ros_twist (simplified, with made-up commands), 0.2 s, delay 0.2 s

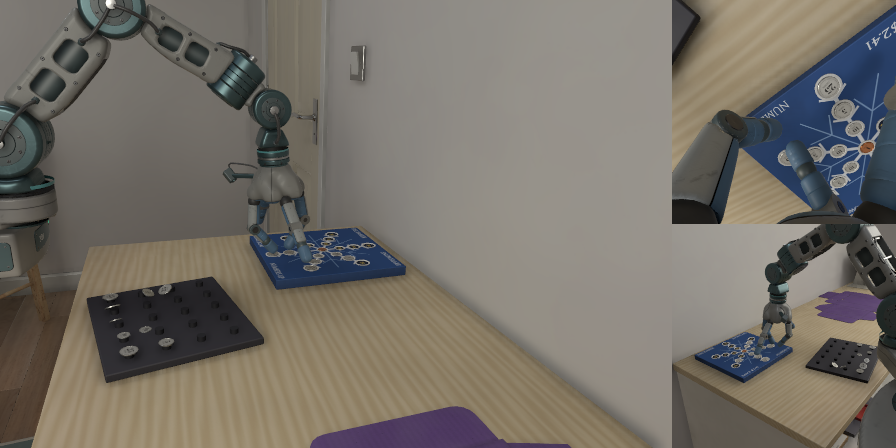R 601 -163 68, 8 0 -100, 99 8 8, 13, tips 0 -16 157, 124 0 138, 0 16 157, -124 0 138. Base. Camera 321 -1077 403, 38 88 -29, 92 -39 3

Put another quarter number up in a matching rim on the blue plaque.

twist: {linear: {x: -0.225, y: -0.042, z: 0.005}, angular: {x: 0.00, y: 0.04, z: 0.00}}
gripper: {position: 0.013}
thumb: {thumb_x: 0.000, thumb_y: 0.000, thumb_z: 0.000}
index: {index_x: 0.000, index_y: 0.000, index_z: 0.000}
middle: {middle_x: 0.000, middle_y: 0.000, middle_z: 0.000}
ring: {ring_x: 0.000, ring_y: 0.000, ring_z: 0.000}
cmd_vel: {linear: {x: 0.000, y: 0.000}, angular: {z: 0.00}}
